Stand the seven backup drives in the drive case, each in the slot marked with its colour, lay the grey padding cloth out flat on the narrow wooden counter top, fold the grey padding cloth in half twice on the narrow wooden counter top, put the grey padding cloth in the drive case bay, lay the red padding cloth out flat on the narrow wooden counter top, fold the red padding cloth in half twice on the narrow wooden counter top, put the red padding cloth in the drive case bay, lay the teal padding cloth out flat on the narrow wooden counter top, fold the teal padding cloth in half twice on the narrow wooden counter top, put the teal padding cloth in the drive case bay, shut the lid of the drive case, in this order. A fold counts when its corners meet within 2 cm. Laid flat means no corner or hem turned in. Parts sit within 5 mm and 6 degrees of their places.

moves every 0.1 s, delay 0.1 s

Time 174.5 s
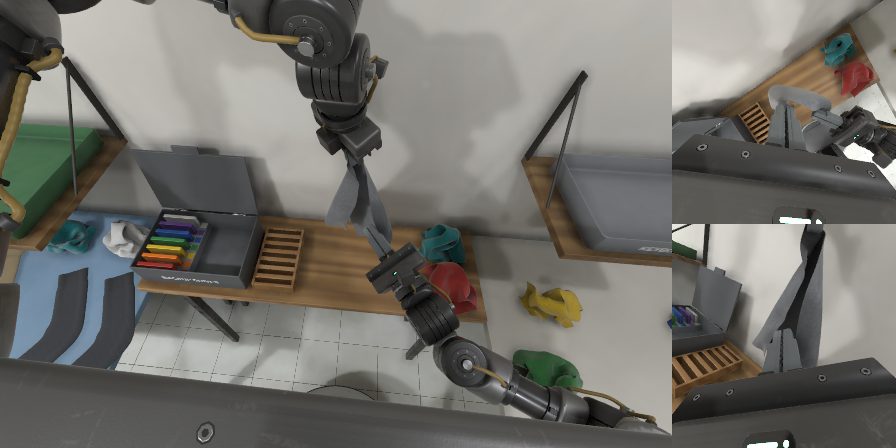C554 R518627340450490586576448538002e605634247 L509592355516593533562516424002e441508330 E506554

R504499493490493510500 L495505495499505500500
R504498492489494508500e520489503 L494508493498506500500
R507498492488494505500 L492510491498507500500e488504502
R508498491487494503500 L491513489497509500500e486505502
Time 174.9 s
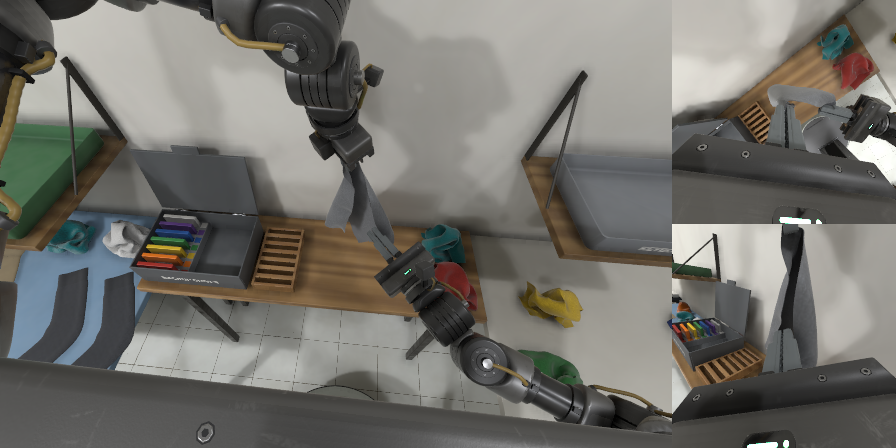C554 R520626337443496582578466552002e612630247 L507595353518594530557515419002e438509331 E506554

R509498491487494502500 L490515487496510500500
R510498491487495500500 L489517485496512500500
R510497491487495499500 L489516485496512499500
R510498490486494499500 L488517485496512499500
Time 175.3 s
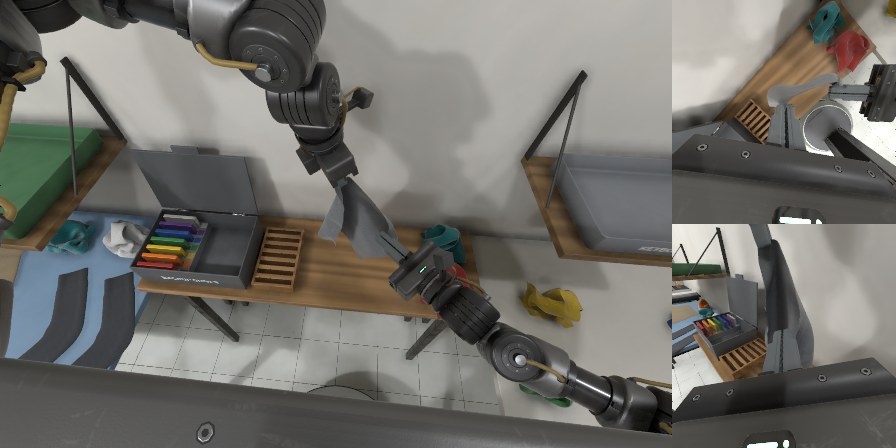C554 R524626334438510577574477563002e622623249 L503601347522595523544511411002e431513332 E506554

R510498490486494500500 L489517485495511500500
R511498491486494500500 L489517485495511500500
R510498491487495499500 L489517485496511500500
R508498491488495499500 L488517485496511500500
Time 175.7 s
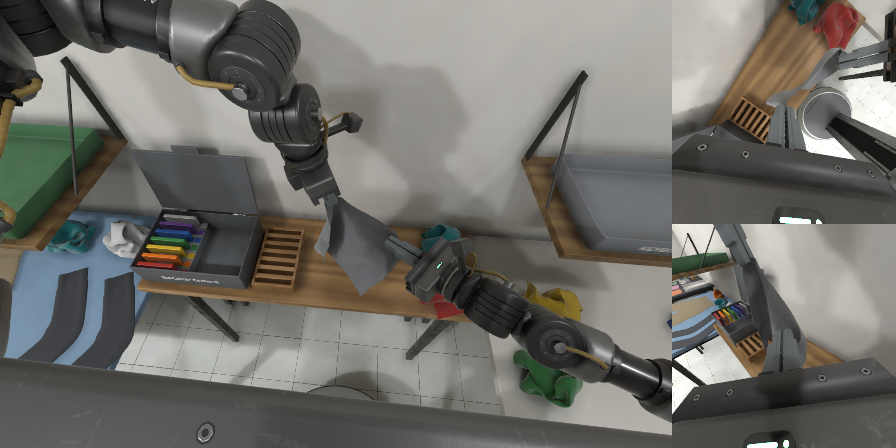C554 R529625330432524569569490571002e633613253 L498608341525596513529505405002e425518333 E506554

R504498491491496499500 L488516484496510500500
R501497493493497499500 L488515484496509500500
R497498494495498500500 L488515484496508500500
R495498495497499500500 L489515484497506500500
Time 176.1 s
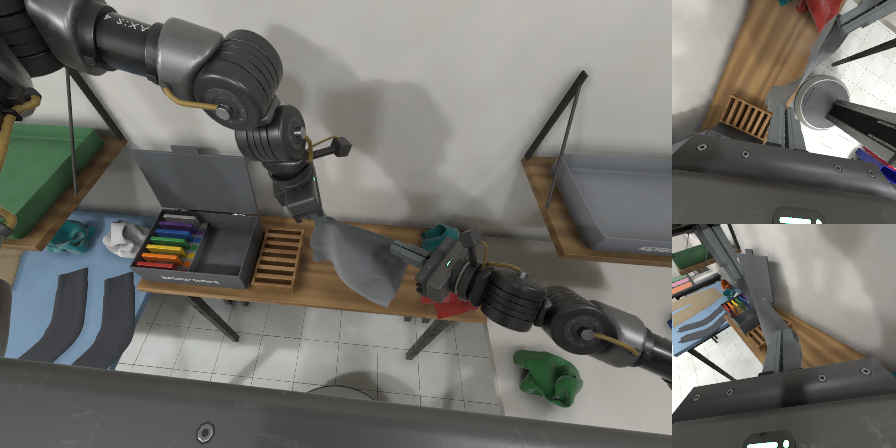C554 R530624327429533563566498575002e639604258 L494614335526596505516500401002e419524334 E506554

R493499496 L490514485497505500500
R493499497 L491512487498504501500e496504500
R494499497 L492510490498504501500e496503500
R496499498 L494507492498503500500
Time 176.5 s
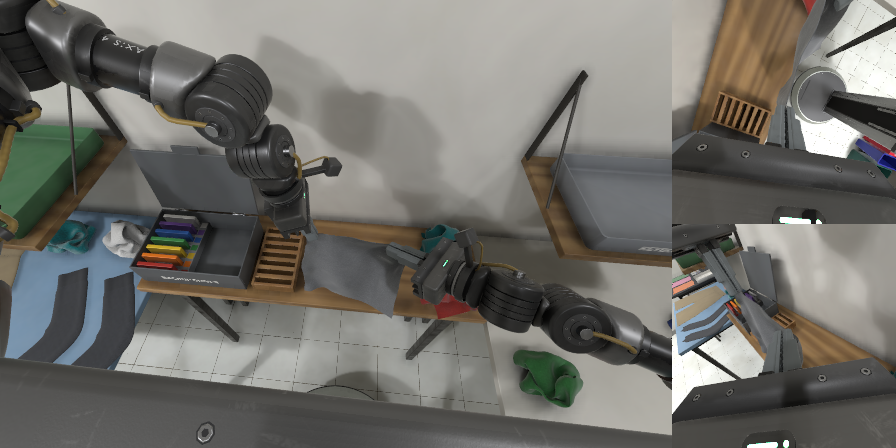C554 R528623325429534562565500576002e638605259 L490620329526597499509497400002e416528334 E506554

R498500499 L496504495
L498502497
R499500500 L499501499500501500500
L500500500
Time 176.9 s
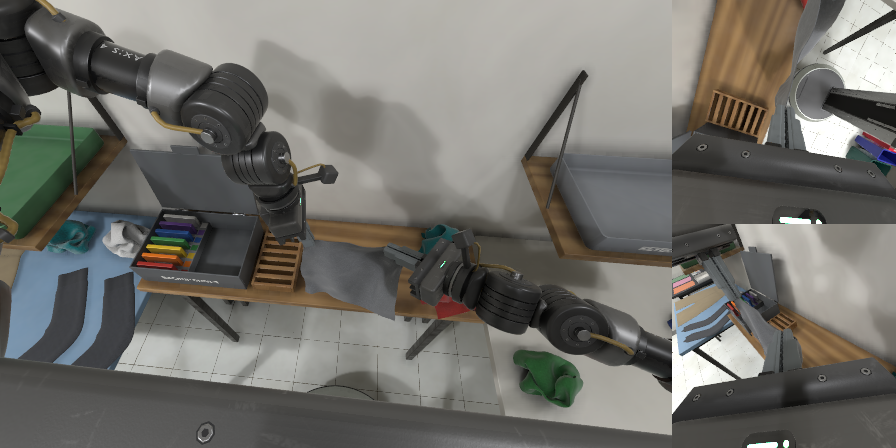C554 R527623325429534562565500576002e637606259 L488621327526596497507495400002e414529334 E506554

hold
hold
hold
hold
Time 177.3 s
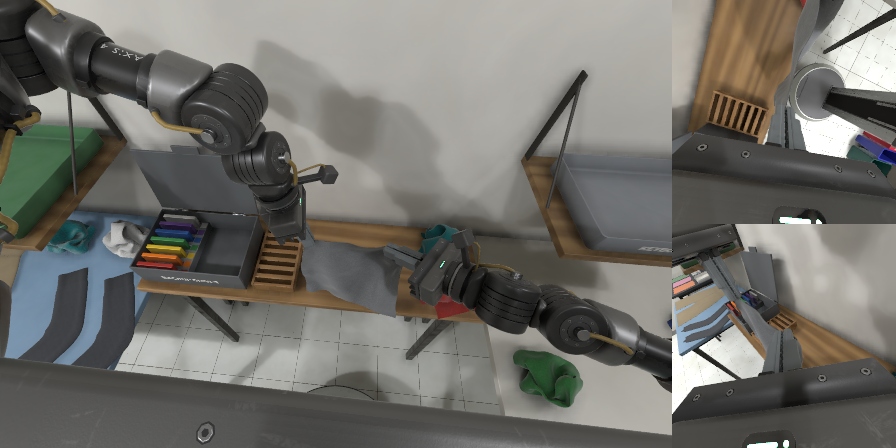C554 R527623325429534562565500576002e637606260 L488621327526596497507495400002e414530334 E506554

hold
hold
hold
hold
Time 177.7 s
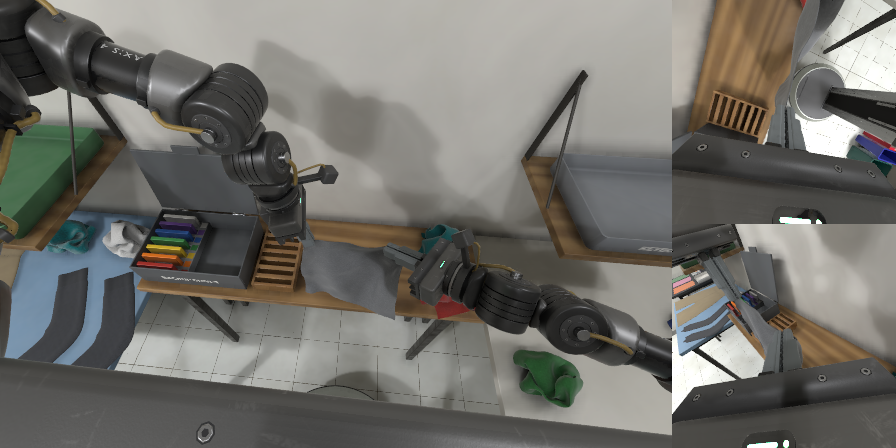C554 R527623325429534562565500576002e637606260 L488621328526596497507495400002e414530334 E506554

hold
hold
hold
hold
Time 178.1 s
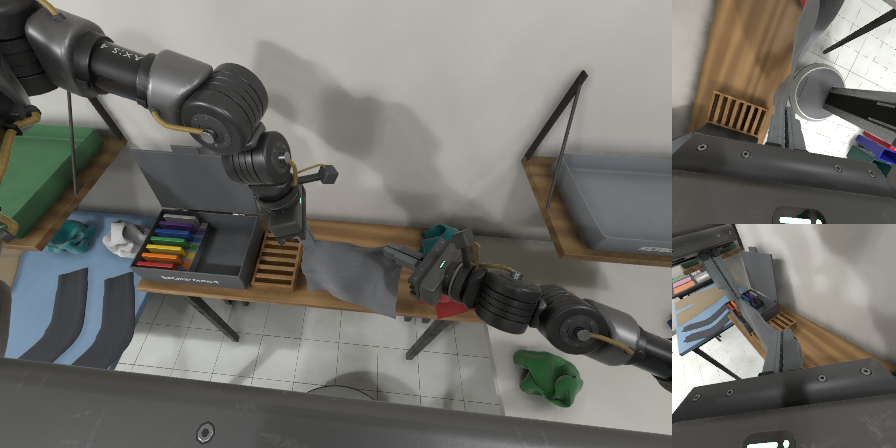C554 R527623325429534562565500576002e637606260 L488621328526596497507495400002e414530334 E506554

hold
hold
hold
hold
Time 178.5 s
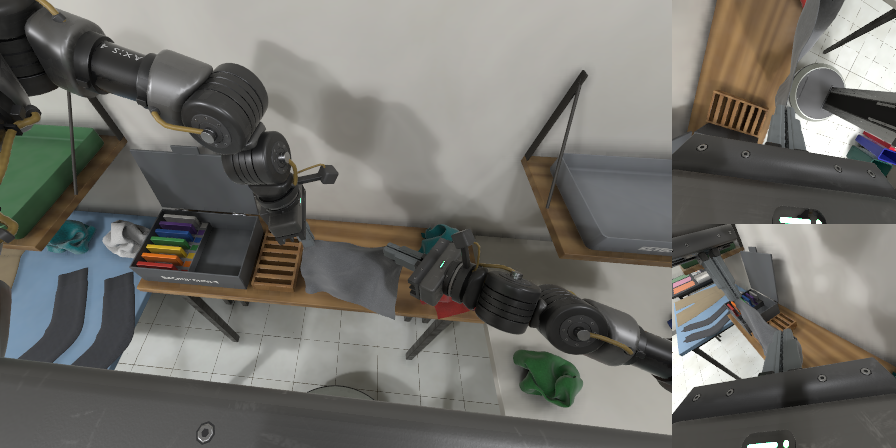C554 R527623325429534562565500576002e637606260 L488621328526596497507495400002e414530334 E506554

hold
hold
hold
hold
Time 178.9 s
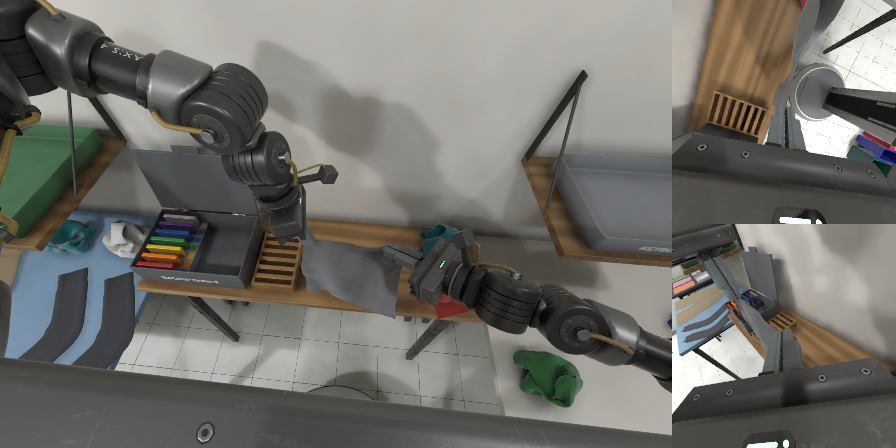C554 R527623325429534562565500576002e637606260 L488621328526596497507495400002e414530334 E506554

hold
R500501496 L499502497
R501503492 L497504493
R501505487 L494506488
R501507483 L492508483
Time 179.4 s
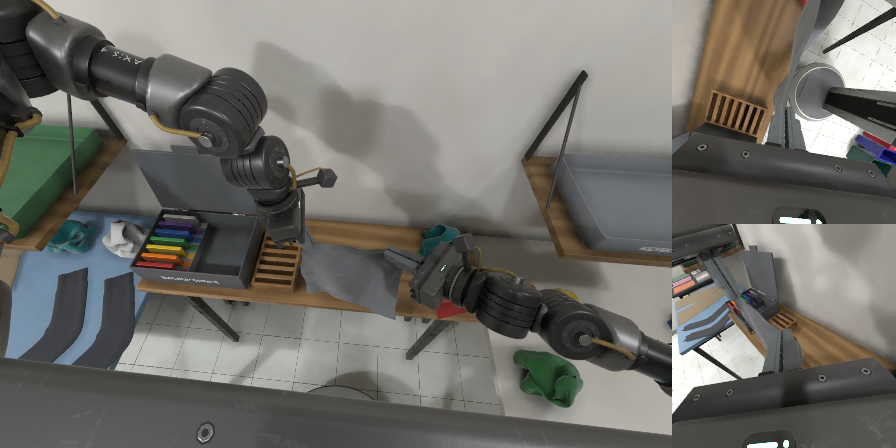C554 R527624323429534562565500576002e637606258 L488622326526596497507495400002e414530334 E506554

R500509477 L490511479
R501512474 L488514476
R501515475498500501500 L489516477
R501518479496500501500 L490519480
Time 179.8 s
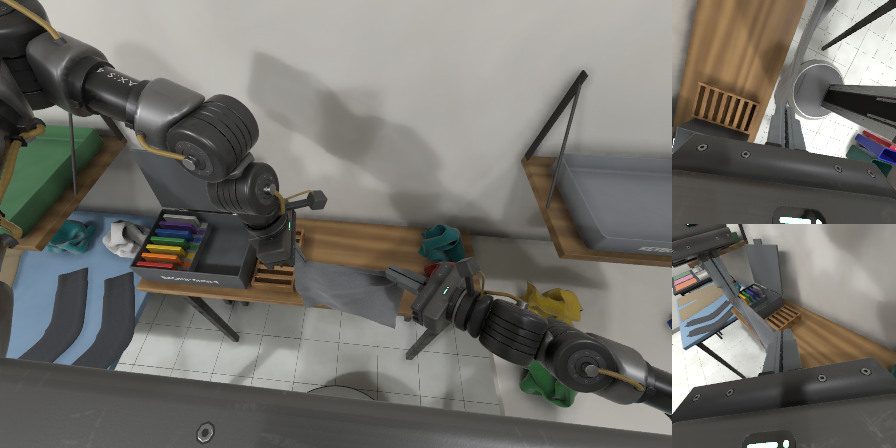C554 R527628314429534561565500576002e637609250 L483627317526596497507495400002e412534335 E506554

R501523485493500501500 L492524486
R502527490490499501500e502497499 L494528490e502524503
R502531495488499502500e502495506 L497532495
R502535498486499502500e501496510 L498535498
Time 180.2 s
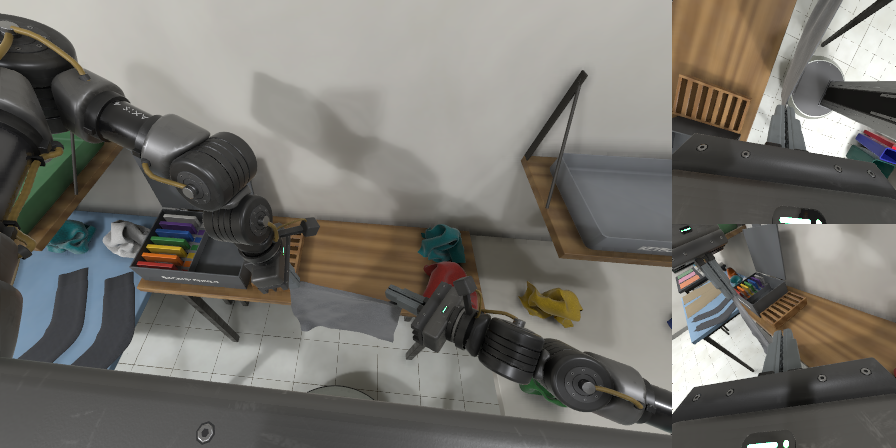C554 R528638308428539557565509575002e638610244 L481637312526596497507495400002e411543335 E506555

R502537499485500502500e499498510 L498536499
R502536499484500502500 L498536499
R502535498484499502500 L498536499
R502535498484499502500 L498536499
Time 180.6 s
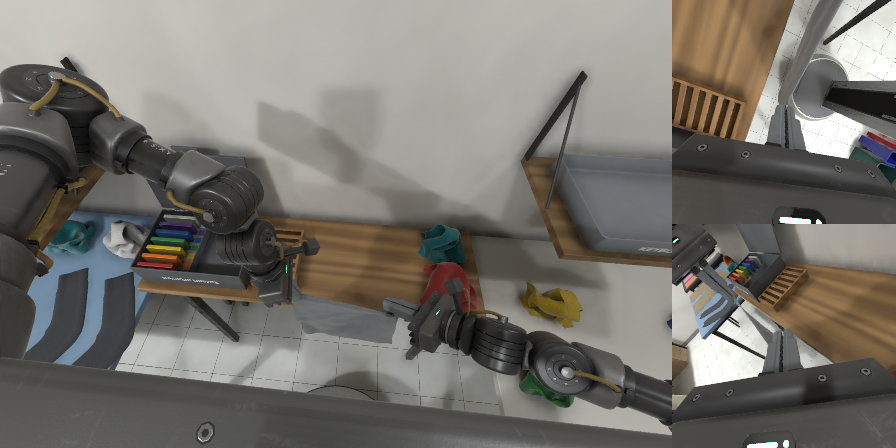C554 R528653308426548548564527572002e637609248 L480652311526596497506495400002e411556335 E506554

R502534500485500502500 L498534501
R502533502485501501500 L498534503
R503529507486502500500 L498530507e500519496
R503525512486504499500 L499525512e502514497
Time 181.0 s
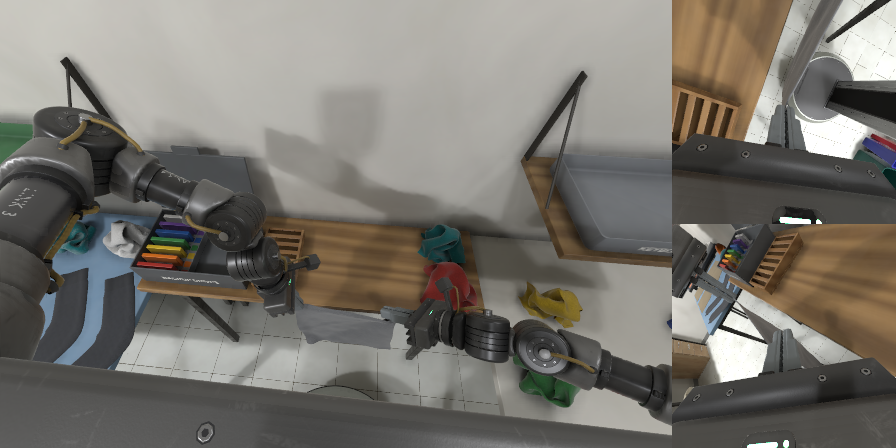C554 R529667308425554538564543564002e635611252 L480667311526596497506495400002e410569333 E506554

R504520518487506497500 L500519518
R504515522488508496500 L501515523
R504512525488509495500 L502512527
R504512526489509495500 L502512527501499501500
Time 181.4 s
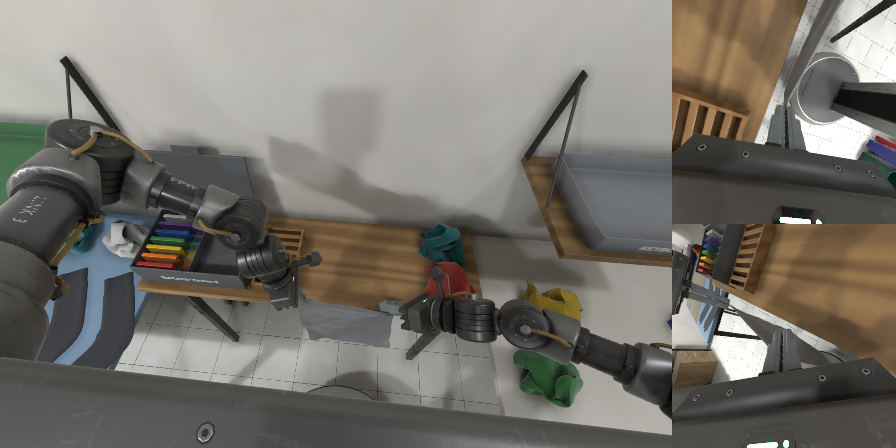C554 R530674315430563534570551549002e631612259 L480674319526596497506495400002e410573332 E506554

R504511528490508495500 L502511527
R504509527492507495500 L502509527502498500500
R503507526495506496500 L502507528503496500500
R503507526497505496500e489497519 L502507527503495500500e507501501
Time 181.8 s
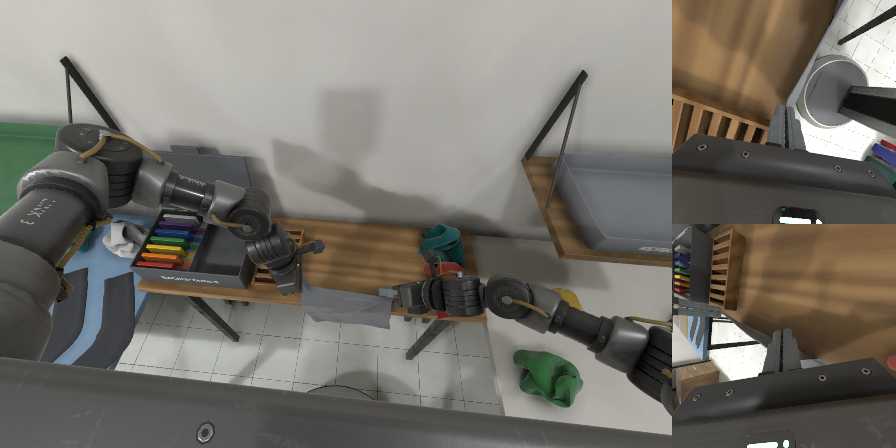C554 R531678326438571533578552534002e625613268 L481678329526597499509497400002e412575332 E506554

R503506526499504497500 L503506527503494500500e508500502
R503505526499503497500 L503505527504494500500
R503505525499503497500 L503505526505494500500
R503504527500503497500 L502505526505493500500
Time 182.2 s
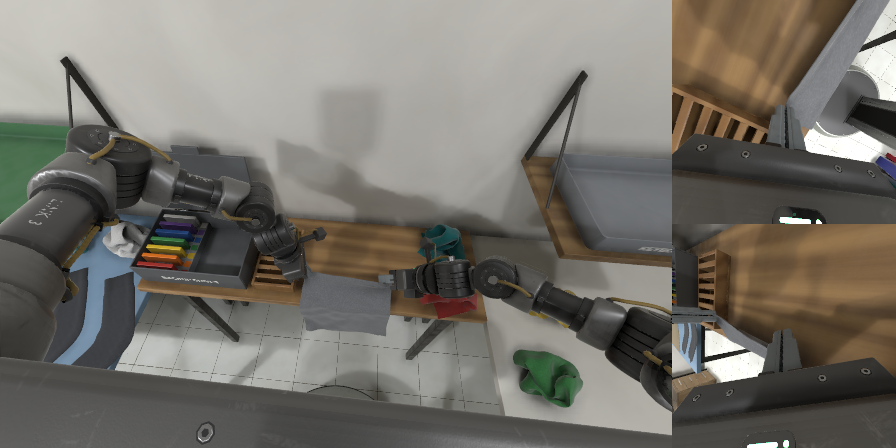C554 R532681337443575534582549529002e621613275 L483681341526596506517501401002e415576332 E506555

R503506526500503497500 L502506526504493500500
R502505526500503497500 L502506526504494500500
R503505526500503497500 L503505526504494500500
R503505527500503497500 L503505527504493500500e510503501
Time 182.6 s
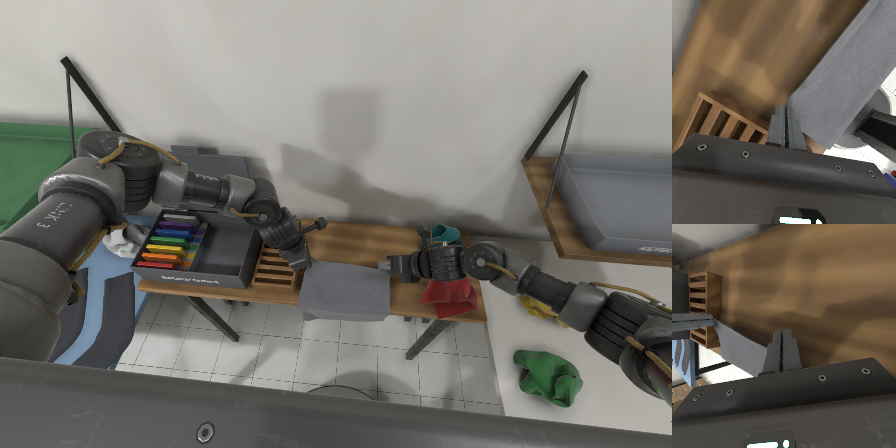C554 R533683348447577536585546526002e616612281 L483684351525596513526507404002e417578332 E506554

R503505526500503497500 L503505526504493500500e511503501
R502505525500503497500 L502505525505494500500e511503501
R502505524500503497500 L502505524505494500500e509506499
R503505522500503497500 L502505523505494500500e509507499
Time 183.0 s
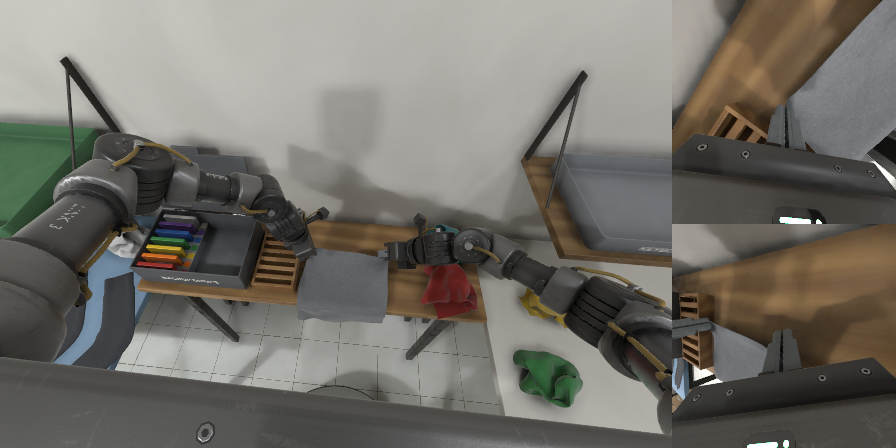C554 R534686358452579538588543522002e609612287 L485686362523595521534512407002e422580332 E506554

R502504520500503498500 L502505520505495500500
R502504518500503498500 L502504518505496500500
R502503517500502498500 L502504517505496500500
R502503517500502498500 L502504517505496499500
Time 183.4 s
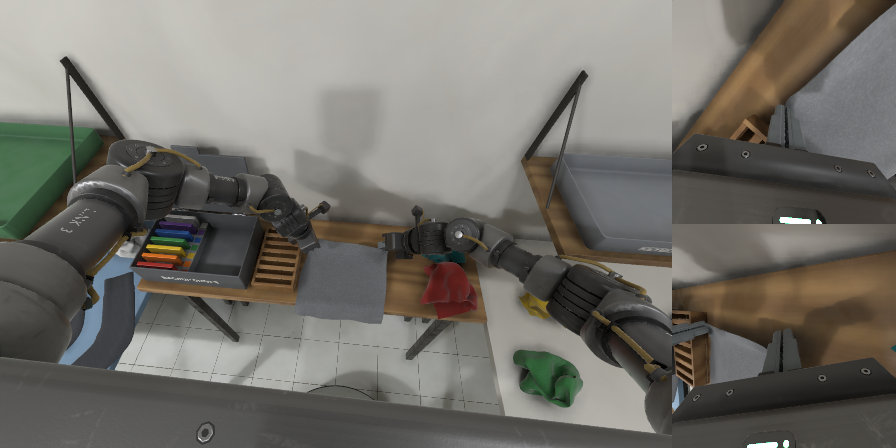C554 R535688367456580540590540519002e604611292 L485688370522593529540518410002e425582332 E506554

R502504517500502498500 L502504516505496499500
R501504516500502498500 L501503516506496500500
R501503515500502498500 L501503515505497500500
R501502512 L501503513504498500500
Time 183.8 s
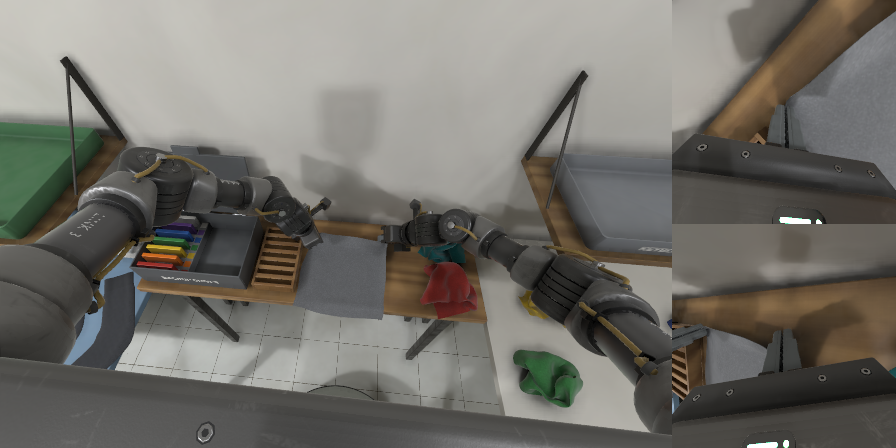C554 R536689373459581541591538517002e598610296 L486689377520591536545524414002e428585331 E506554

R501502508500501499500 L501502509503498500500
R501501505500501499500 L501501505502498500500
R500500503
L500500501
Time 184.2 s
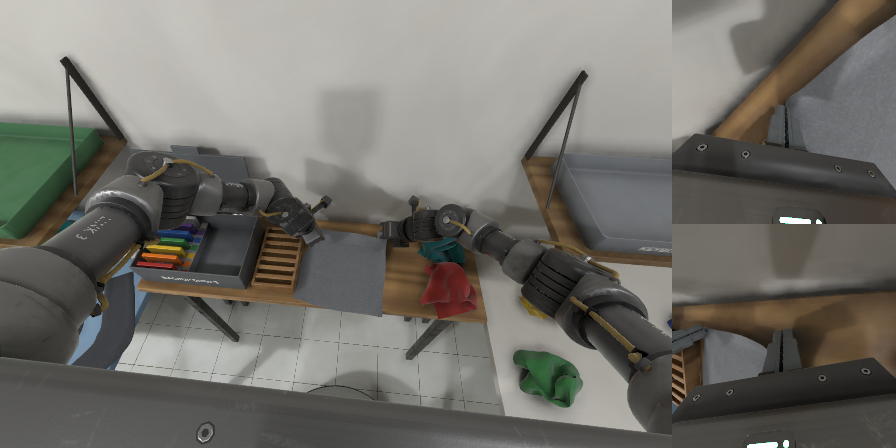C554 R536690377460582541592537515002e595609299 L486690380520590540547527416002e430587331 E506554

L500500500501500500500
hold
R501500500
hold
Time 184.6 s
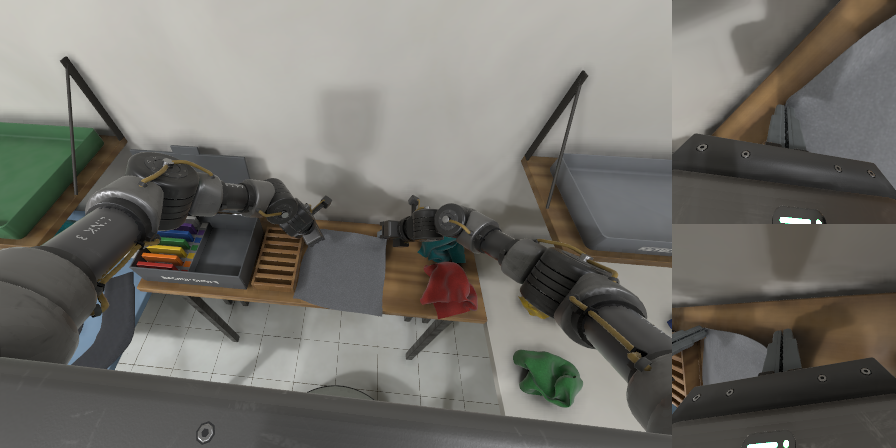C554 R536690377460582541592537515002e594609299 L487690380520589541547528416002e430587331 E506554

R501500500 L500500500
R501500501501501499500 L501500501
R503500502 L502500502
R504500504502501498500 L503500502501500500500
R506500505503501498500 L504500503502499500500
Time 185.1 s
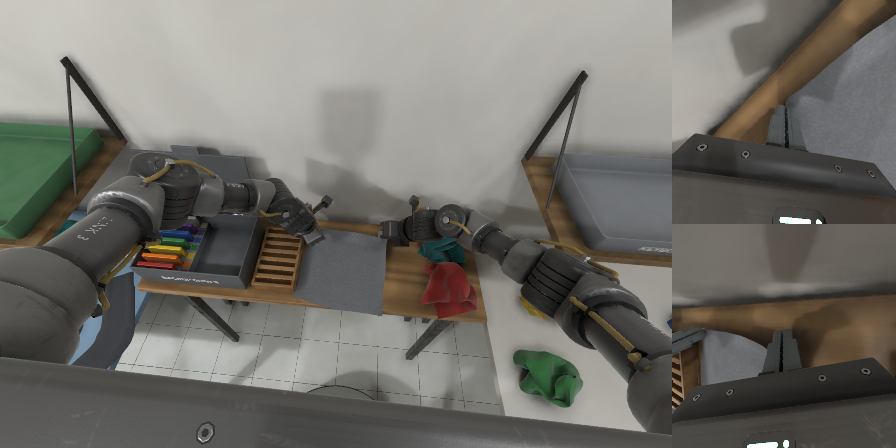C554 R537690377462582542592536515002e594609299 L487690381520589541547528416002e430587331 E506554

R506501506503502498500e502498501 L504500503502499500500
R506501505503502498500 L505500503502500499500
R506500506503502497500 L505500503502500499500
R506500505502501497500 L504500503e507499501
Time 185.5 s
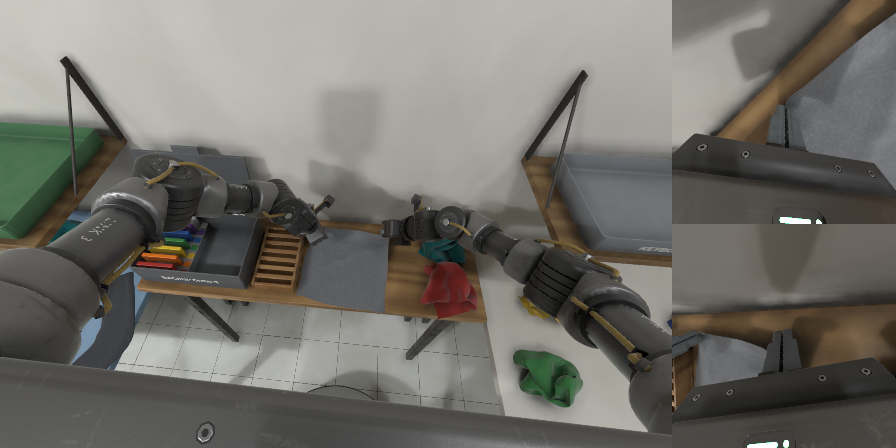C554 R539690380465581547594532514002e595608299 L489690382520588543548529417002e432588330 E506554

R506500505502501497500 L504499503502499500500
R505500505502501498500 L504499503
R504501504502501499500 L503500501
L502500501
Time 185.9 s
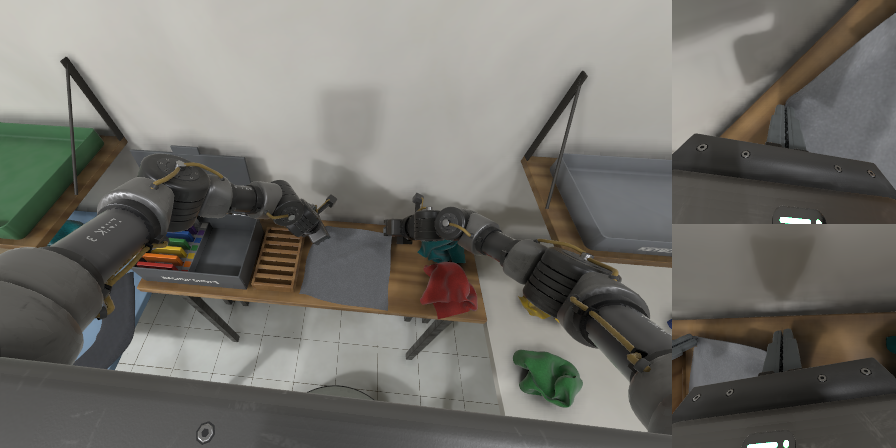C554 R542690382468581550595529514002e595608299 L490690383520587545549531418002e434588330 E506554

hold
hold
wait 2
R500499500500500500510 L500500500500500500510
R500499500500500500508 L500500500500500500508
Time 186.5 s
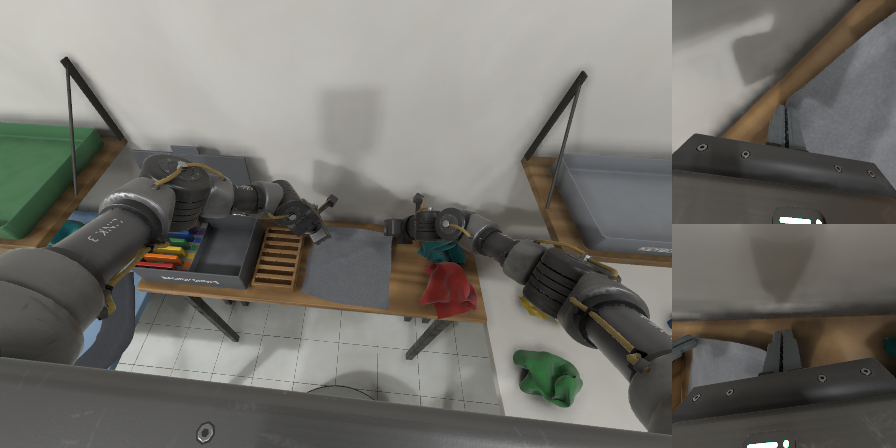C554 R542691382469581550595529514002e595608299 L491690383520587545549531418002e434588330 E506554

hold
L500500499
hold
hold
R500499500500500500510 L500499500500500500510
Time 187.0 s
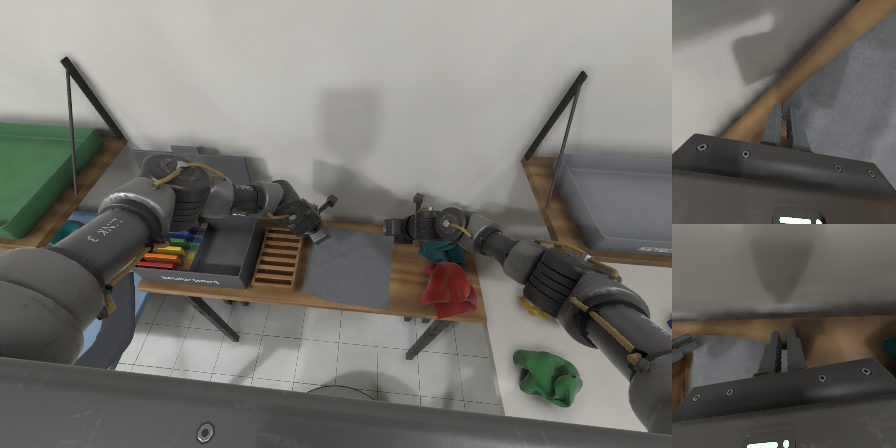C554 R542690382469581550595529514009e595608299 L491690383520587545549531418009e434588330 E506554

R500498500
R500498500500500500510 L500499500
R500498500 L500499500
hold
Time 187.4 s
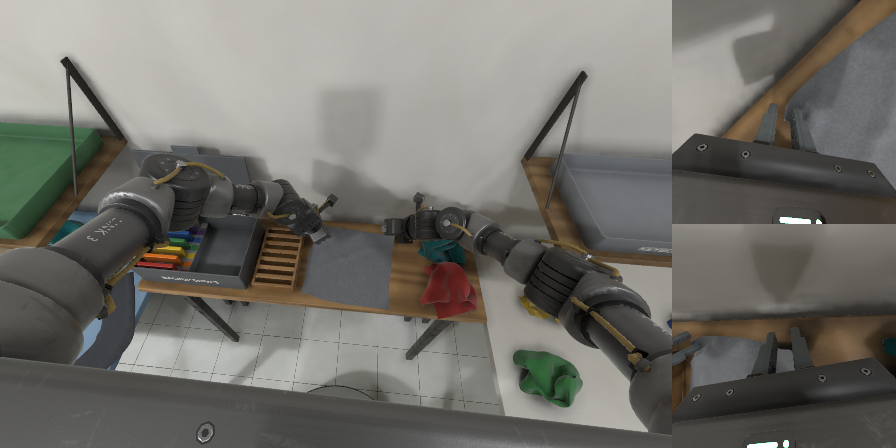C554 R542690382469581550595529514020e595608299 L491690383520587545549531418019e434588331 E506554

hold
L499499500
R502499499 L499498500
R504498499 L498497501
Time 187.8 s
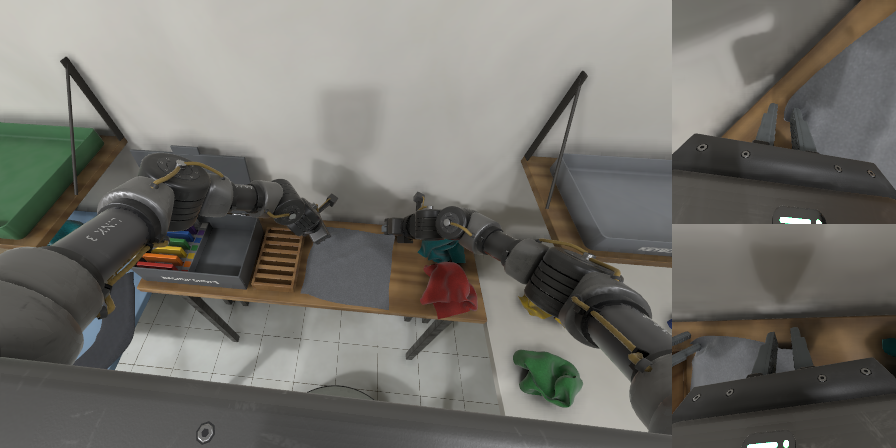C554 R542689382469581550595529514020e595608299 L491690383520587545549531418019e434588330 E506554

R507497500 L497496502
R509496500 L496495503
R510495500 L496494503
R510493498 L495492502
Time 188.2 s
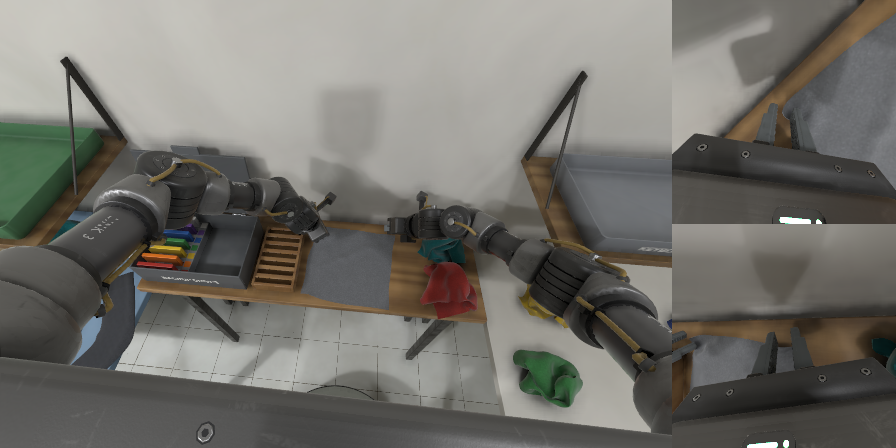C554 R545688382469581550595529514020e599607298 L489688384520587545549531418019e432586331 E506554

R509490497 L495489500
R507486495 L494486498
R504482494 L493483496
R503480492500500499500 L493481494500501500503
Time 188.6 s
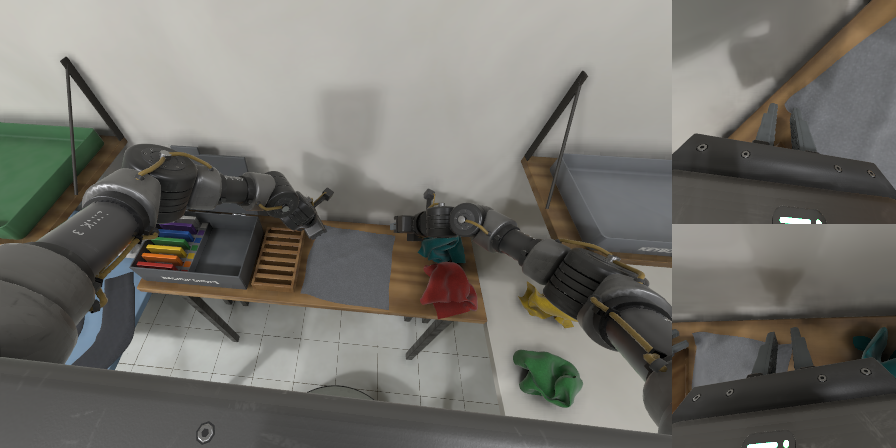C554 R548684381469581550595529514020e603606297 L488684384520587545549531418019e429583332 E506554

R502481490500498499500 L494481492
R501484489500495498504 L495484490499502501500e490485504
R499488487499492497500 L496489488498504501500
R497493484499489495506 L497494486497506502504
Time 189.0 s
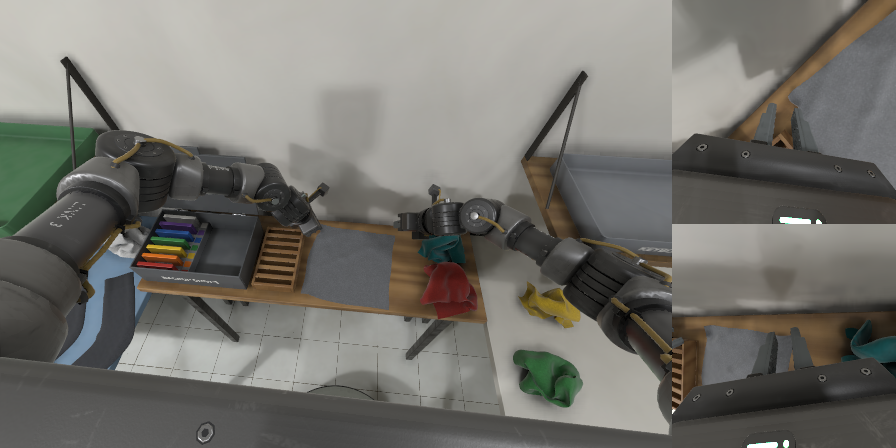C554 R549677377469581549595527516020e609604296 L485677381520587545547531418022e423578333 E506554

R496497483499486493500 L497498484496507502500
R495499482499484492503e504489506 L498499483496507503500
R496499482499484493500 L498499483496508503500
R496498481498484493500 L499499483496508502505
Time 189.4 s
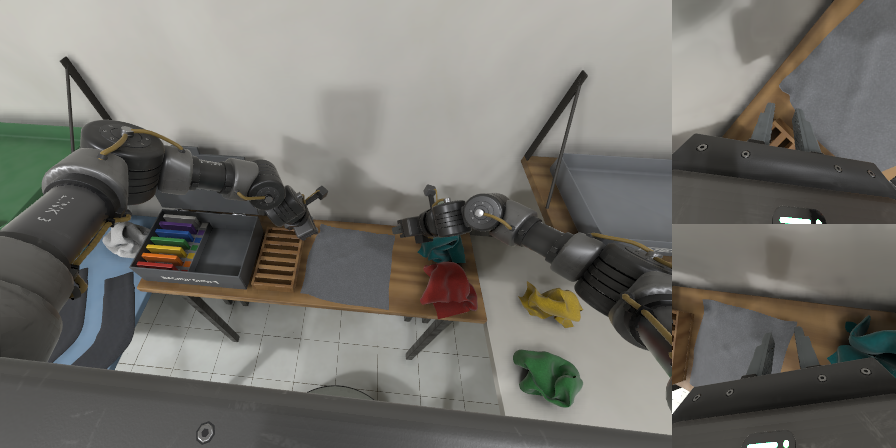C554 R548675370467585542592517536029e612599297 L484675374521590538537528412026e420574334 E506554

R496499481498484493500 L499499482496508502500
R495498482499483493504 L499499482496508503500
R496500481499483492500 L498498483496508503500
R496499481499484492503 L498498483496508502504e500492502
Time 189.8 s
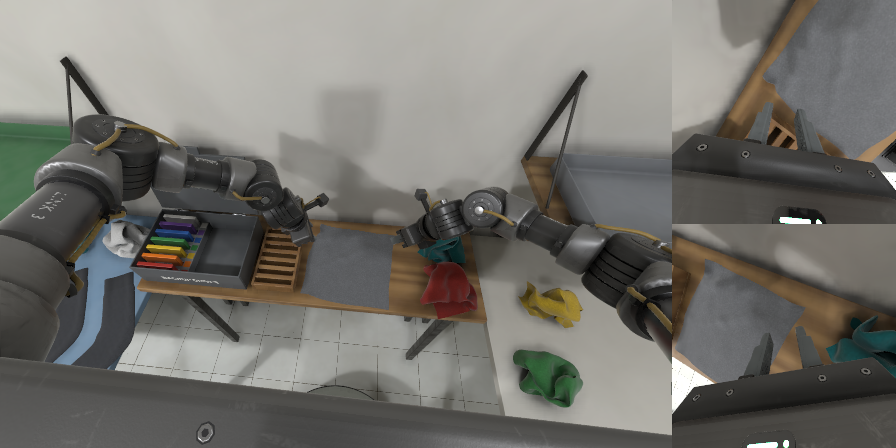C554 R546674363467588534584510554033e613597299 L483674368522592531527525407031e419573334 E506554

R496499482498485493500 L498499482496508502500
R496498481498484493500 L498499482496508503503
R497498482499484492500 L498499482496508503500
R497499482499484492505 L498498483496507502500
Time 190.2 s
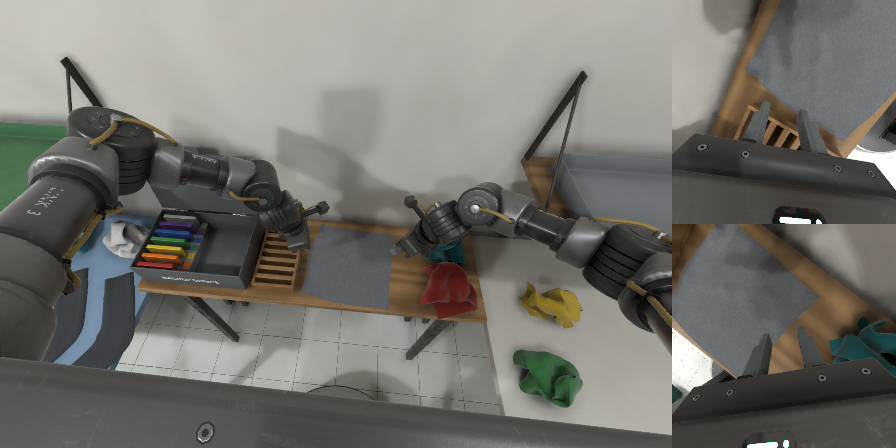C554 R545674355470592525570503571036e612594301 L483674361522595524516520403038e419570335 E506554

R496499481498484493500 L498499483495507502500
R496498482498484493500 L498499483495508503504
R497499482499484492500 L498499482496508503500
R497499482499484492503e493491509 L499498483496508502500
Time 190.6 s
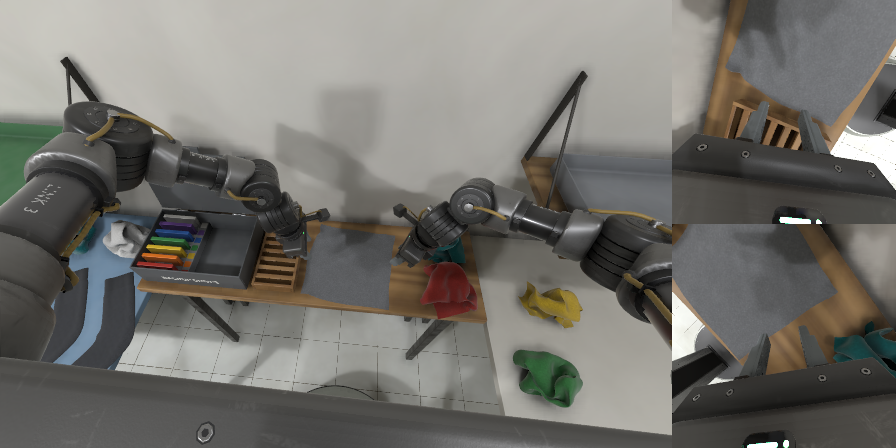C554 R543673348475595517552498585041e610591304 L482674354521597515505515401042e419568335 E506554

R497498483499485493500 L498498484496507502500
R498498486499488494500 L498499486497506502500
R498499489499491496500 L499499489498505502500
R499500494499494498500 L500499494
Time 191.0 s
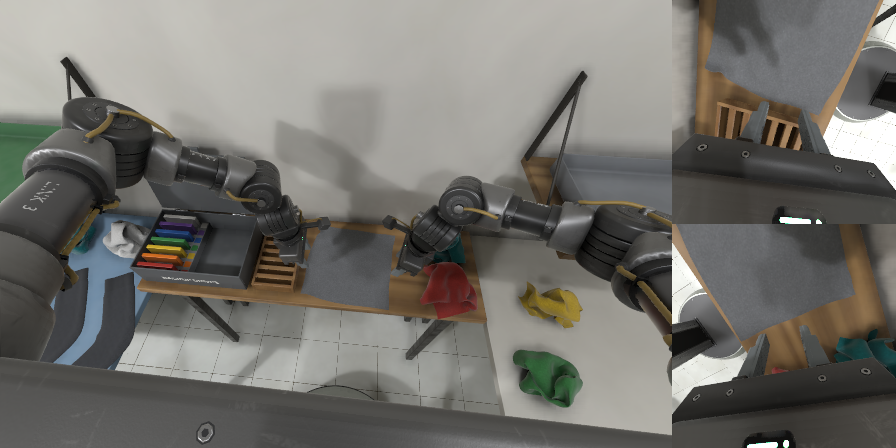C554 R542673341483598512532494595044e607588307 L481673347519598508493509401042e419567336 E506554

hold
hold
L500500500
hold
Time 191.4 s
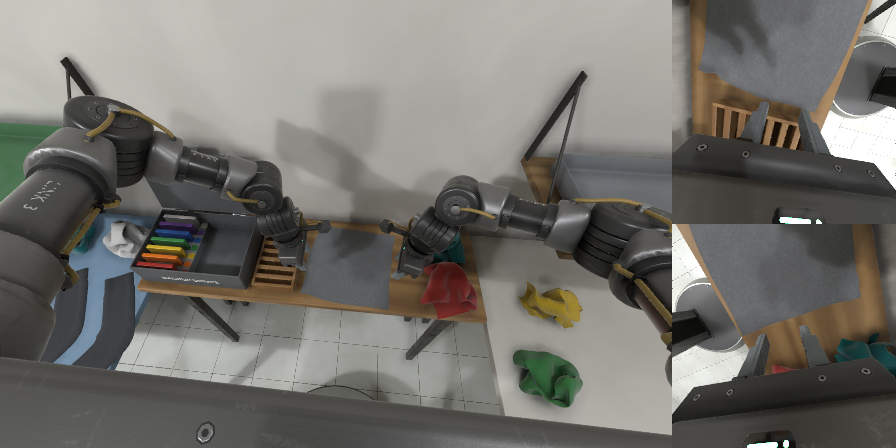C554 R542673340483598510528495596044e606588308 L481673346518598507492509401042e419567336 E506554

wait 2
L501501502500498500497
L502502505500495499492
L504503509501490498500e502503500
L505503513503486498490
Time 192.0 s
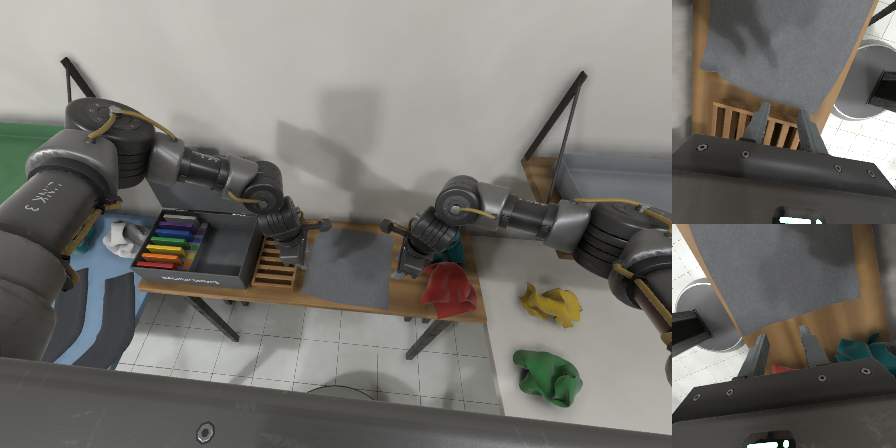C554 R542673340483598510528495596044e606588308 L481673347519598508497509400034e420567336 E506554

L506504515503484498500
L506504515503483498496
L506505515503482498500
L506505516503482498495
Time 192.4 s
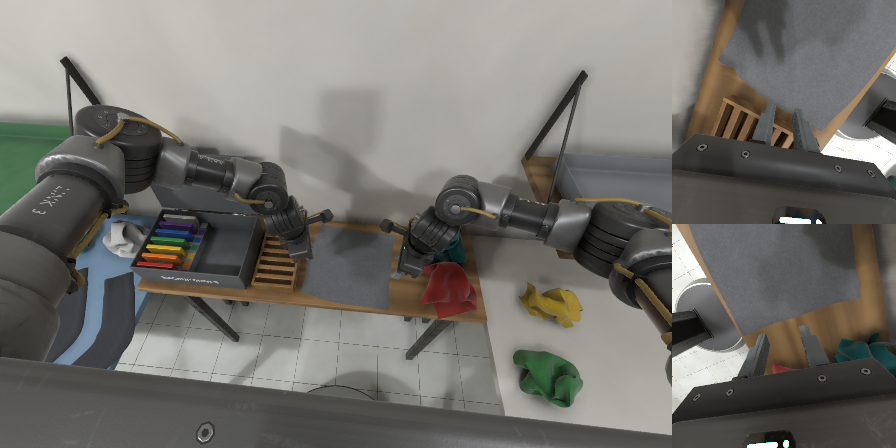C554 R542673340483598510528495596044e606588308 L484675354518597517523513404025e422571335 E506554

L505505517503482498500
L505504516503483497495
L506504516503483497500e509507499
L506505515503482498495
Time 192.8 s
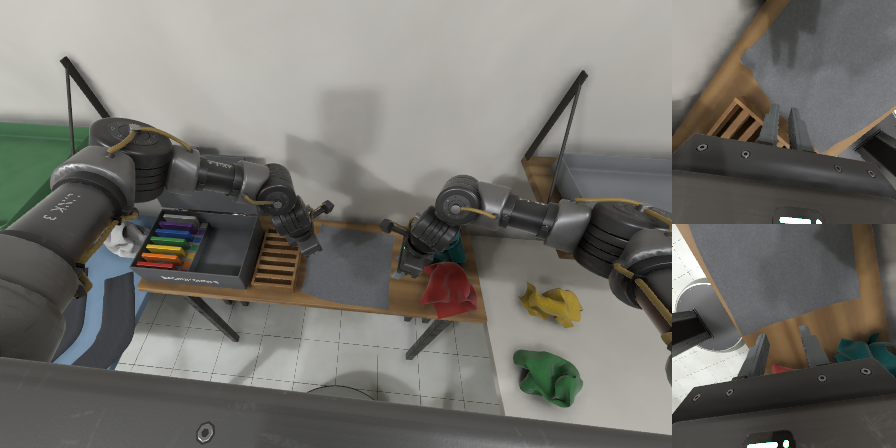C554 R542673340483598510528495596044e606588308 L486677360517596524544515411015e424574334 E506554

R500500499 L506504516504482498500
L506505516504482498500
L505505515503483498500
L505504515503483497491
